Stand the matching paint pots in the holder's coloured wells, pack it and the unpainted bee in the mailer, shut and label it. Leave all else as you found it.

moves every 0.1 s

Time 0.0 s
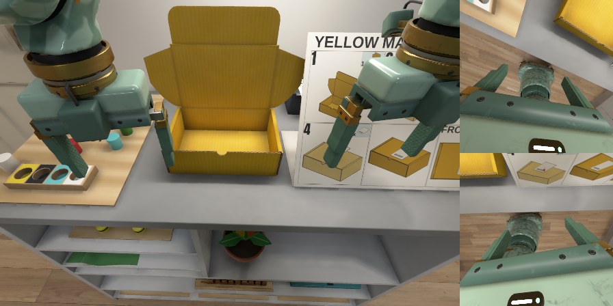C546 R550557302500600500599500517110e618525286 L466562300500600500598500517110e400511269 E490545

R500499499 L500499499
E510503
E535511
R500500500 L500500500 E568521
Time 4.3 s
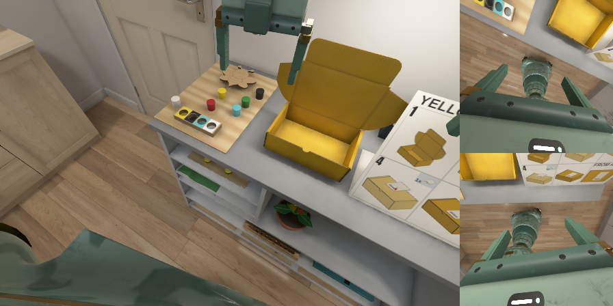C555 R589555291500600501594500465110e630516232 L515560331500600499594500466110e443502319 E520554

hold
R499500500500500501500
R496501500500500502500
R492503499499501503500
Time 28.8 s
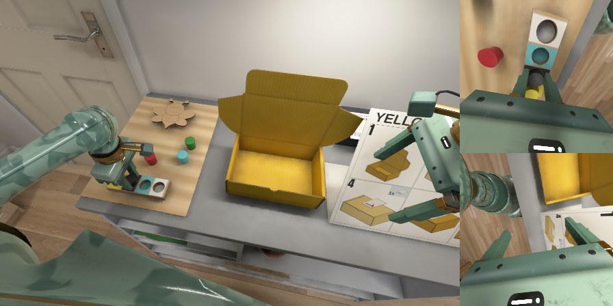C555 R570587292476597505519500598110e632544236 L436636319501600499482500402030e384584268 E520554

L500501500
hold
hold
L500501500500500500514
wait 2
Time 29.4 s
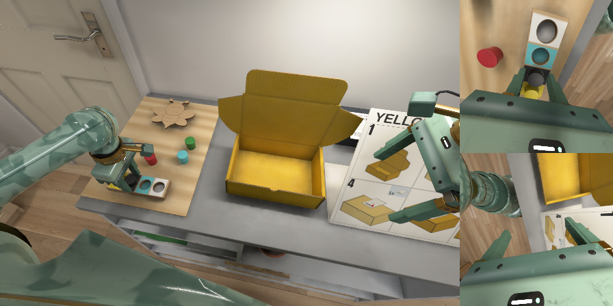C555 R570587292476597505519500598110e632545236 L435637319500600499482499402044e384585268 E520554

hold
L500496500
L500491500
L503487502
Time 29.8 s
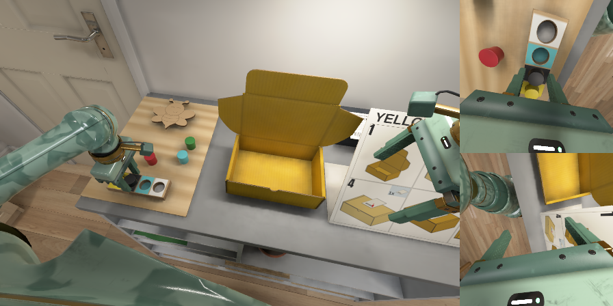C555 R570587292476597505519500598110e632544236 L436636319501600499482500402044e384583269 E520554

L508484506500501500500
L516483511e507497523
L524485516500502500500e515503529
L532490521500503500500e524509534
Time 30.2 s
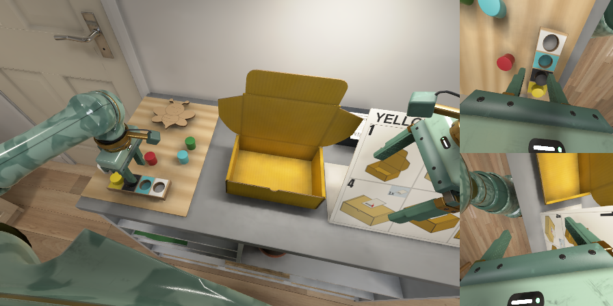C555 R570587292476597505520500598110e632545236 L442629324500600500480500402044e386582278 E520554

L538495526501503500500e533514536
L540499528501503500500e539516534
L540502527500503500500e541515530
L535504523e538513523
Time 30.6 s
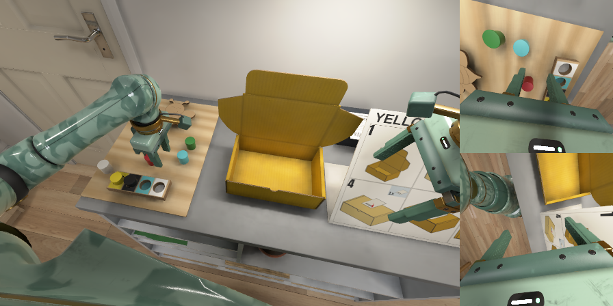C555 R570587292476597505520500598110e632545236 L459628335499600499475499403044e402588293 E520554

L528506518501502500500
L520508513
L512508507
L505506503
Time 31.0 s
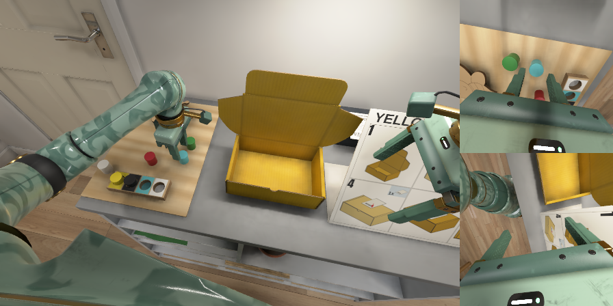C555 R570587292476597505519500598110e632545236 L468631341499600500474500404044e412592297 E520554

hold
L500501499
hold
hold
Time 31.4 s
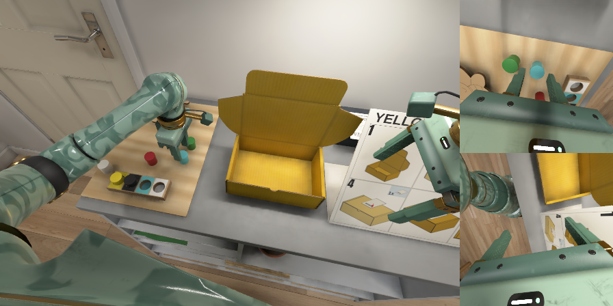C555 R570587292476597505519500598110e632545236 L468632341499600500474500404044e413593297 E520554

L501511498500496499500
L502520497500492499500
L501516498500493500500
hold
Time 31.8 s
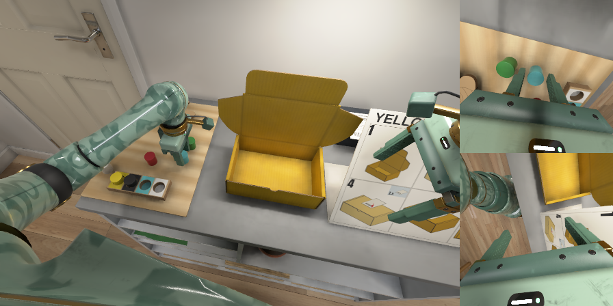C555 R570587292476597505519500598110e632545236 L469638341500600500481500402044e414595294 E520554

hold
hold
L499499499500500500477
hold
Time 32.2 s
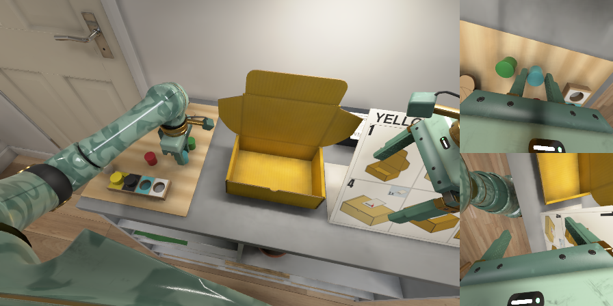C555 R570587292476597505519500598110e632545236 L469638341500600500482500402031e414595294 E520554

L500500500
hold
L500497500
L500492500
L499484499e496495504
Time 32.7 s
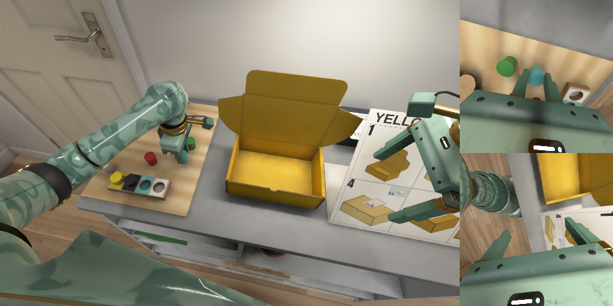C555 R570587292476597505519500598110e632545236 L468637341500600500482500402030e414595295 E520554

L498478497
L493476492
L486476487
L479481480
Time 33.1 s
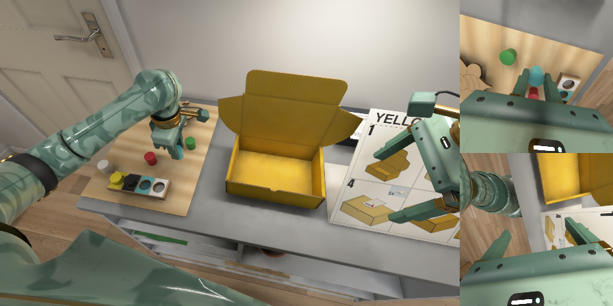C555 R570587292476597505519500598110e632545236 L465627338500600501482500402030e407589297 E520554

L472488473e465486483
L468496469e464488474
L467501467e464487469
L470503470e468487470
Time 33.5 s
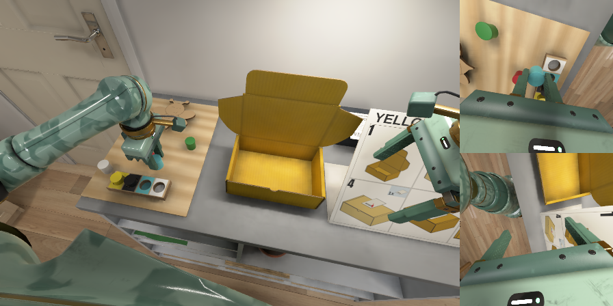C555 R570587292476597505520500598110e632545236 L453624326500600500482501402030e393583287 E520554

L476505476
L483506484
L489507490500501500500
L494505494
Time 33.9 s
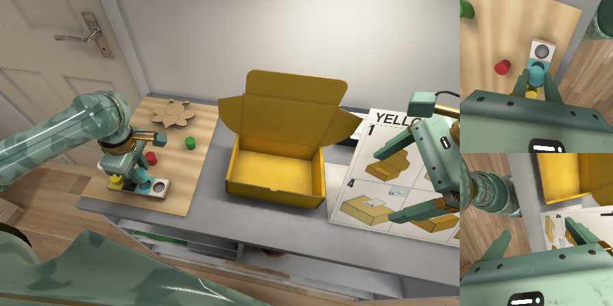C555 R570587292476597505519500598110e632545236 L445627318500600500482500402030e385580278 E520554

hold
hold
hold
L500505499
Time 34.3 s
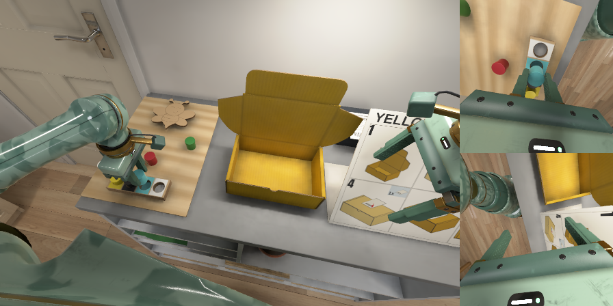C555 R570587292476597505519500598110e632545236 L445627318500600500481500402030e384580277 E520554

L500510498
L500512498
L500511499e505510494
L500510499e505510494
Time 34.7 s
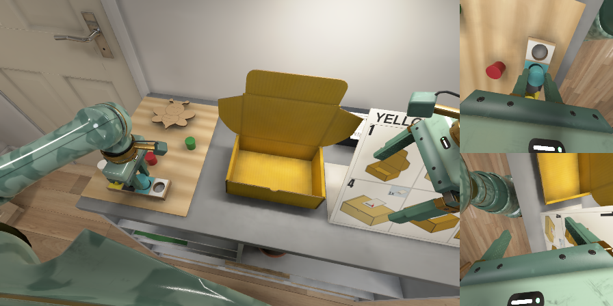C555 R570587292476597505519500598110e632545236 L445632317500600500481500402030e386584275 E520554

L500510500e505508494
L500510499e505508494
L499510499
hold
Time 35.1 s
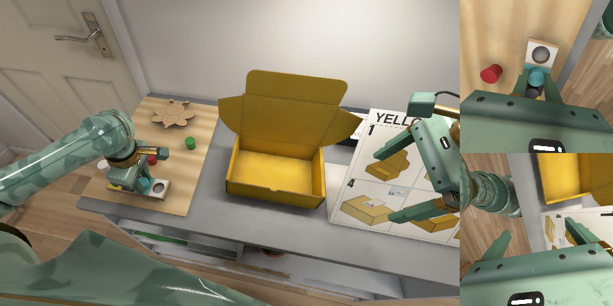C555 R570587292476597505520500598110e632545236 L445636317500600500481500402030e388587272 E520554

L500501500
hold
hold
L500500500500500500514
hold
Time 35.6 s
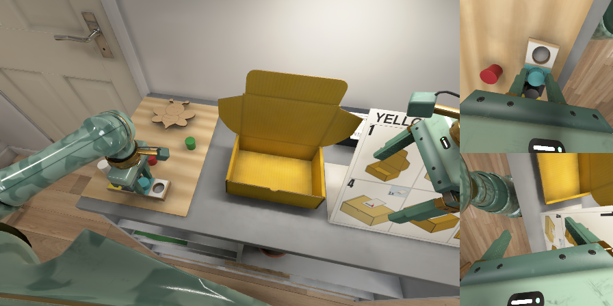C555 R570587292476597505519500598110e632545236 L445637317500600500481500402044e388588272 E520554

hold
hold
L500497500
L500492500
L497487501
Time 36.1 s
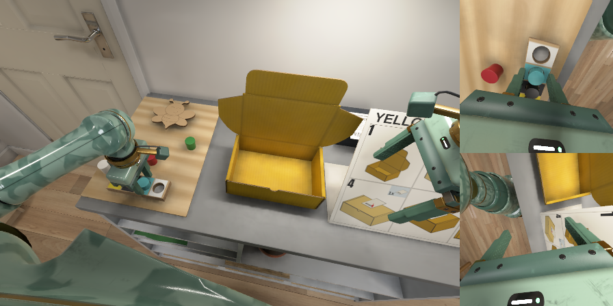C555 R570587292476597505519500598110e632545236 L445635317500600500481500402044e387587273 E520554

L492484504
L484484507
L476485511e487483498
L468489514499499500500e488486493
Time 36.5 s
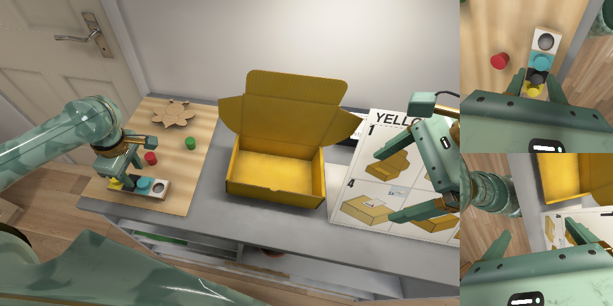C555 R570587292476597505519500598110e632545236 L438629320500600500481500402044e382580274 E520554

L461494517e491490489
L458499519e494495488
L459502518e497500490
L464505516e500504493
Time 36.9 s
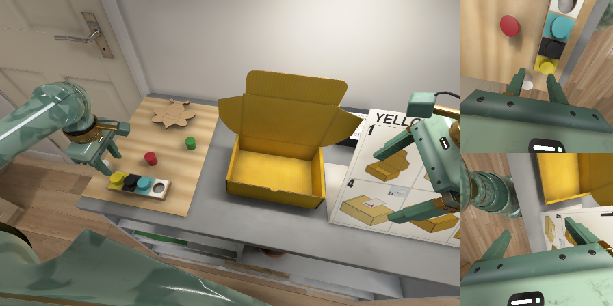C555 R570587292476597505520500598110e632545236 L421628328501600499482500402044e380577269 E520554

L471507513e501505495
L480507509e502505497
L488507505e503506498
L494505502
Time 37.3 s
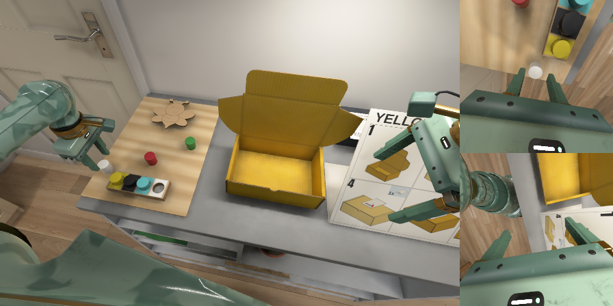C555 R570587292476597505519500598110e632545236 L412631332501600500482500402044e380579267 E520554

hold
hold
hold
L500512500
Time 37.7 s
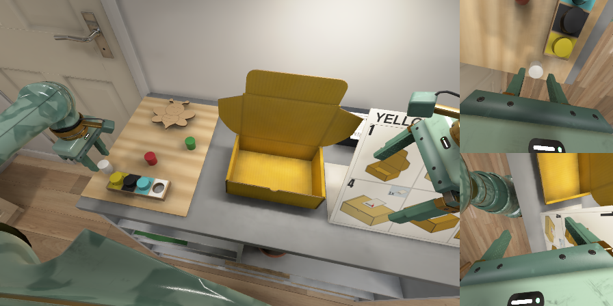C555 R570587292476597505519500598110e632545236 L411631332500600500482500402044e381580267 E520554

L499522500500500501500
L499517500
hold
hold
hold
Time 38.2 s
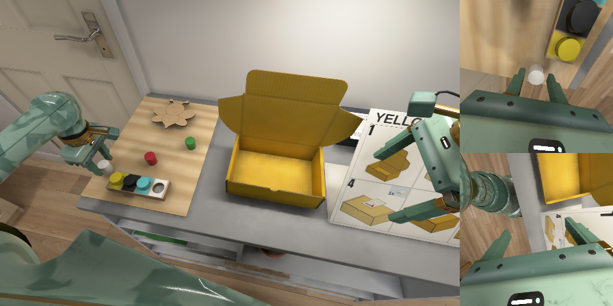C555 R570587292476597505519500598110e632545236 L411638333499600500482500402044e383584266 E520554

L500500500500500500477
hold
hold
hold
L500499499
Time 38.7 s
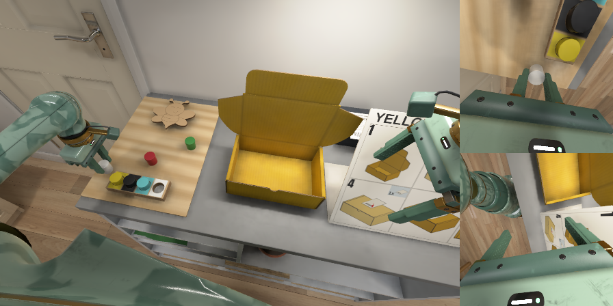C555 R570587292476597505519500598110e632545236 L411638333499600500482500402030e383584266 E520554

L500494500
L501488500
L503481499e494490503
L507476497e493487504
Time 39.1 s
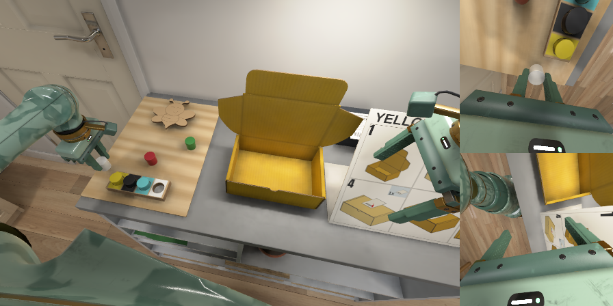C555 R570587292476597505519500598110e632545236 L412633332499600500482500402030e381581267 E520554

L515475494
L524478491
L533486487
L541493483e501494514
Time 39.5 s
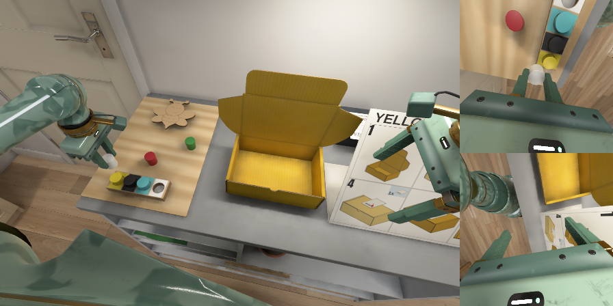C555 R570587292476597505519500598110e632545236 L424625328499600500482500402030e378574271 E520554

L546497481e506501516
L547499481e510506519
L547501482e515512520
L544503483e519517518
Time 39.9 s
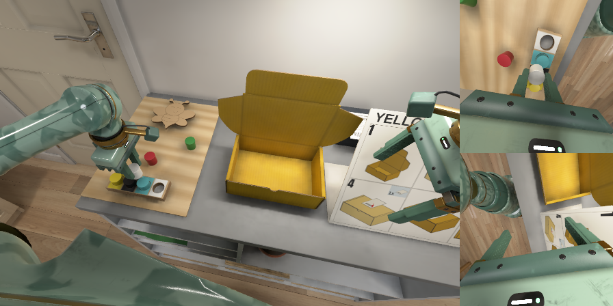C555 R570587292476597505519500598110e632545236 L443624320499600499482499402030e383576279 E520554

L537504486501500499500
L530506489
L519507492
L510506496
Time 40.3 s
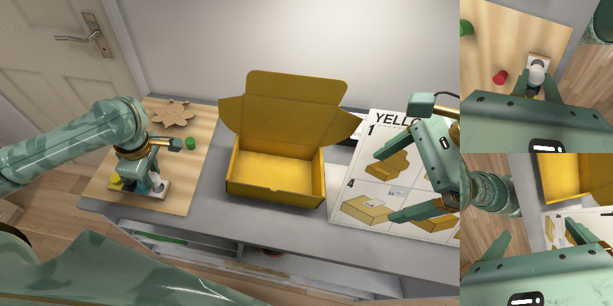C555 R570587292476597505519500598110e632545236 L454627316499600500482500402030e390583284 E520554

L504503498
hold
hold
hold
L499504499
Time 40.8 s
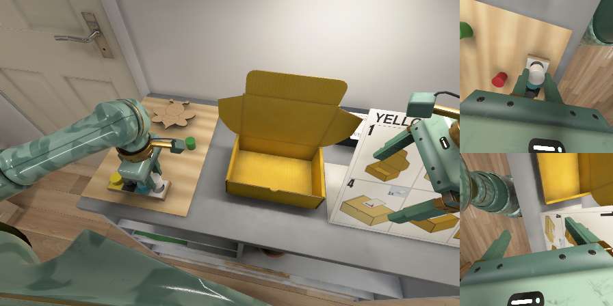C555 R570587292476597505519500598110e632545236 L455628315500600500482500402030e390584284 E520554

L499508498
L499510498
L500511499
L500511500e504510494
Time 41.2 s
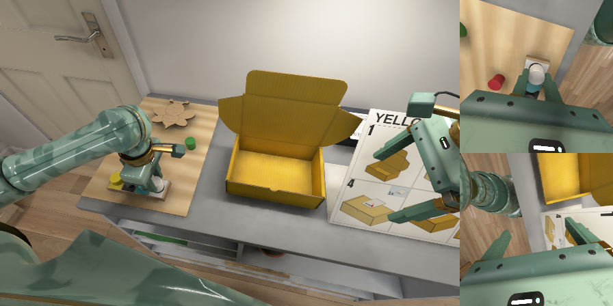C555 R570587292476597505519500598110e632545236 L454631315500600500482500402030e391586281 E520554

L500510499e504510493
L500510499
L500509500500500500500
L500506499
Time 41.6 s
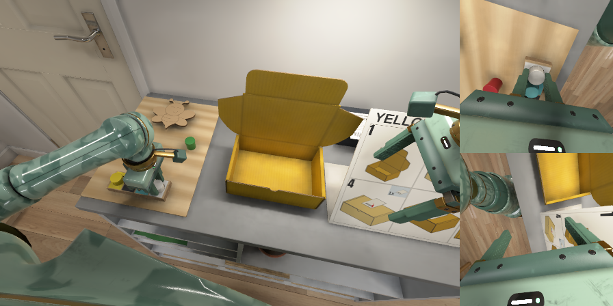C555 R570587292476597505519500598110e632545236 L454636315500600500482500402030e392589278 E520554

hold
hold
L500500500500500500514
hold
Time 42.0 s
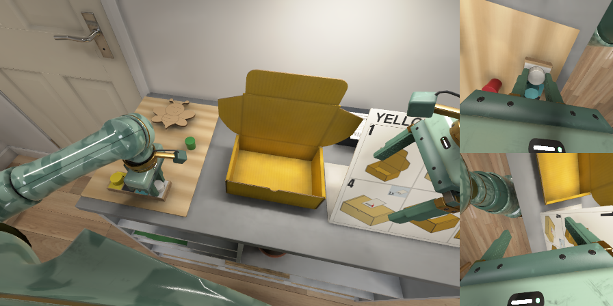C555 R570587292476597505520500598110e632545236 L454637315499600500482500402044e392589278 E520554

hold
hold
L499499500500500500505
L495498500
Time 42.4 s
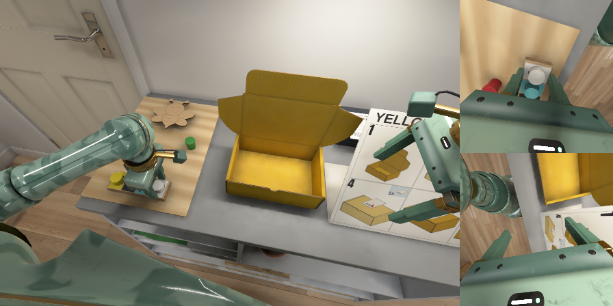C555 R570587292476597505519500598110e632545236 L454637315500600500482500402049e392589278 E520554

L491496501500500500513
L485494503
L479492504500501500512
L477491504e484484492
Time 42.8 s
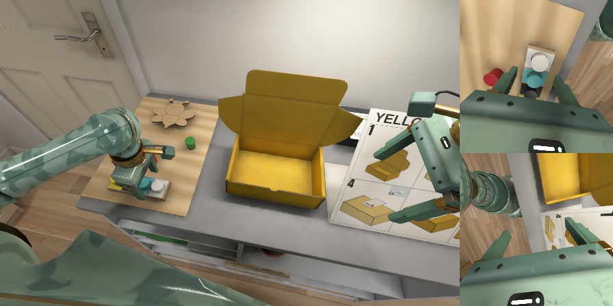C555 R570587292476597505519500598110e632545236 L448634316500600500482500402074e387584277 E520554

L477492504499500499506e486485491
L482494503
L487495502
hold
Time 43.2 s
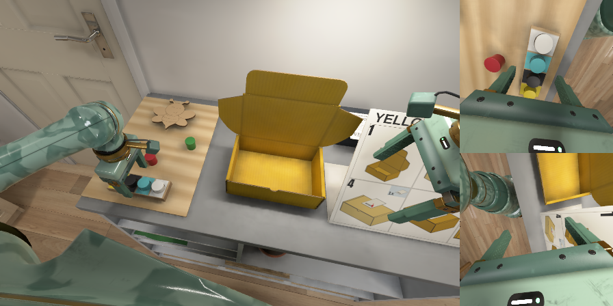C555 R570587292476597505520500598110e632545236 L440632318501600499482499402080e383579274 E520554

L498499500
hold
hold
L500504500
L500509500500501501500
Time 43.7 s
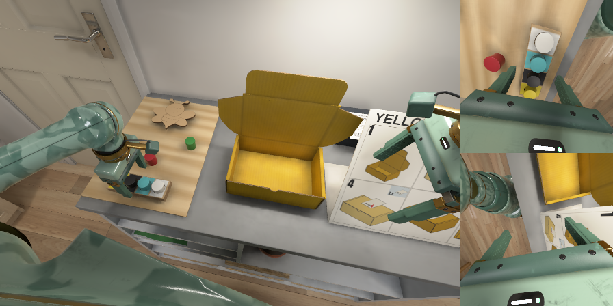C555 R570587292476597505519500598110e632545236 L440633318500600499482499402080e382579274 E520554

L500516500
L500519500501501500500
L500517499
L500512499e505511493
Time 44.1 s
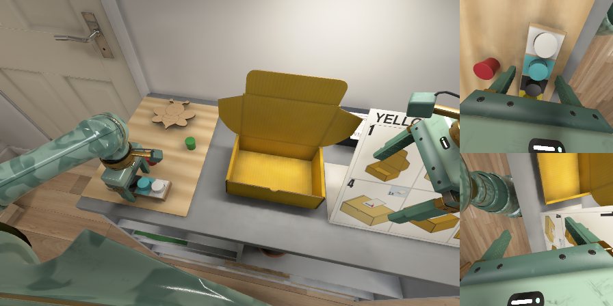C555 R570587292476597505519500598110e632545236 L440640318500600500480500402080e385584271 E520554

L500506500
hold
hold
L500500500500500500464
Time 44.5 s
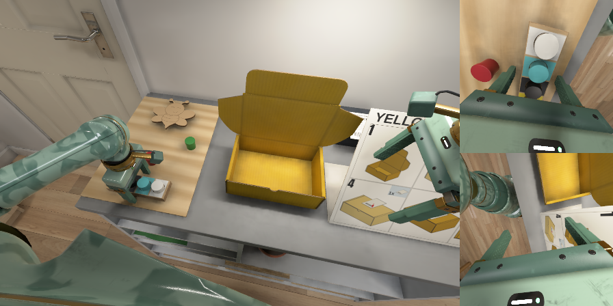C555 R570587292476597505519500598110e632545236 L440641318500600500480500402080e385585270 E520554

hold
hold
hold
L500498499
L500493500
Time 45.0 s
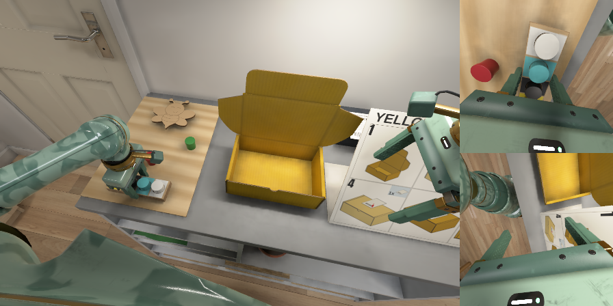C555 R570587292476597505519500598110e632545236 L440641318500600500480500402055e385585270 E520554

L500485500
L500474500
L502464500e491477515
L508459501e494477521
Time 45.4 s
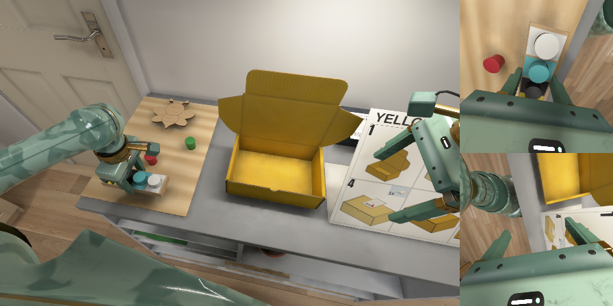C555 R570587292476597505519500598110e632545236 L440631318500600500480500402055e382579274 E520554

L515461502e500480527
L525470503e511493531
L536480504500500500500
L547490505
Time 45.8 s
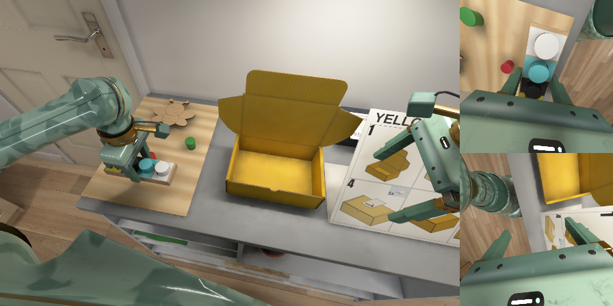C555 R570587292476597505519500598110e632545236 L451618319499600500480500402055e387575287 E520554

L554497505
L556499505e549519535
L557499506e551516531
L556499506e549506530
